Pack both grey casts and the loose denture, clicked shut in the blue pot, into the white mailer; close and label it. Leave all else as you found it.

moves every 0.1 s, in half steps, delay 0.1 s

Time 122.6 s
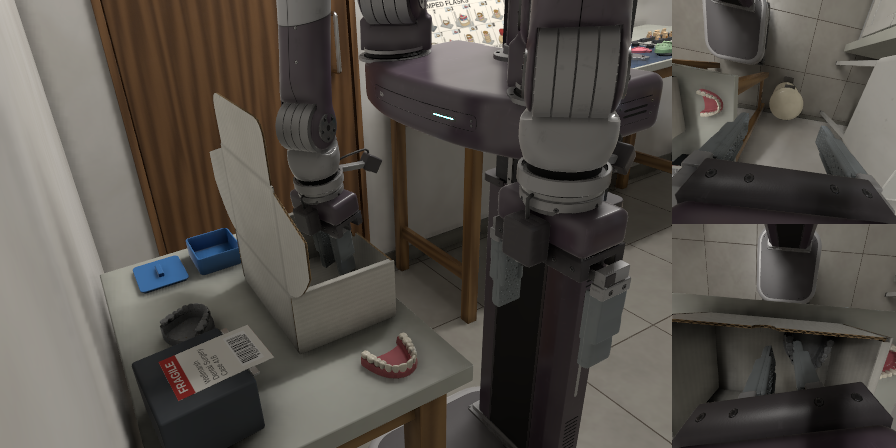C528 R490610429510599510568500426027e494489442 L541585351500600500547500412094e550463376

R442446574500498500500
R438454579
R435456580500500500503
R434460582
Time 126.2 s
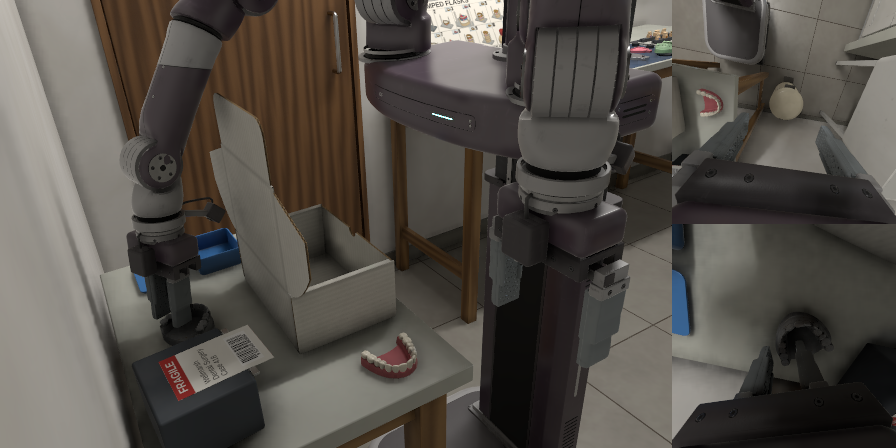C528 R429619410492599489583500444033e467510450 L541585351500600500547500412094e550463376

hold
hold
R501500503500500500493
hold
hold
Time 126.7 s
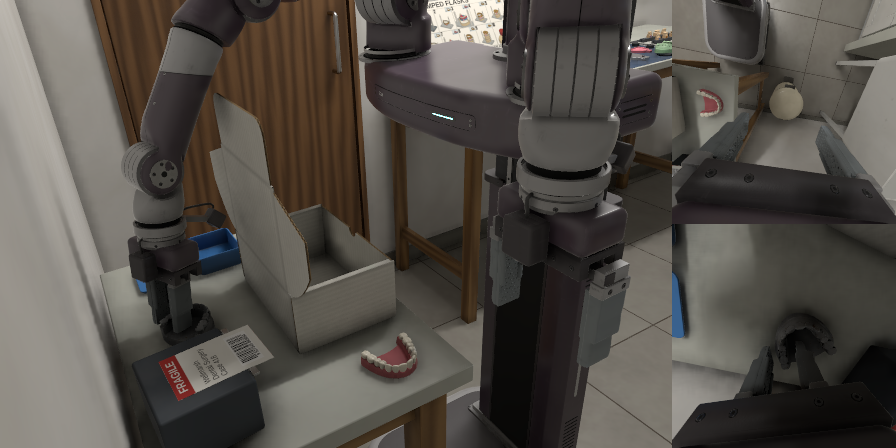C528 R429620410492599488583500444032e467512450 L541585351500600500547500412094e550463376

R501500503499500502493
hold
R501500503500500500493
hold
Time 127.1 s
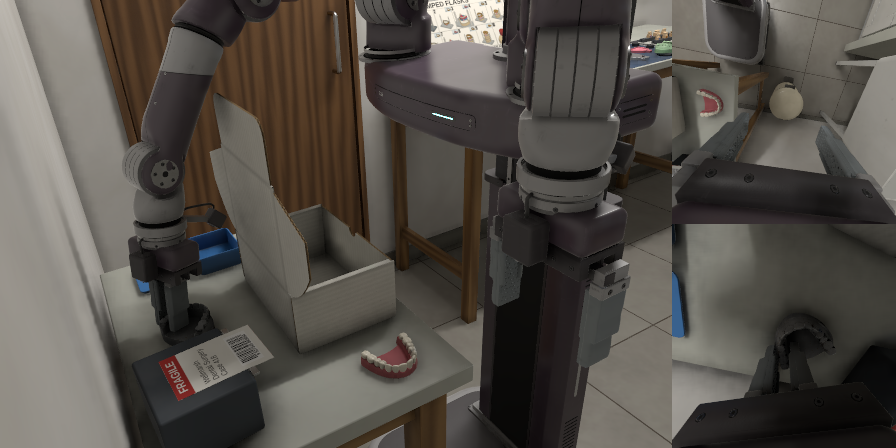C528 R429620410492599488583500444019e467512450 L541585351500600500547500412094e550463376

R501500503498500499494
hold
R501500503500500500494
hold
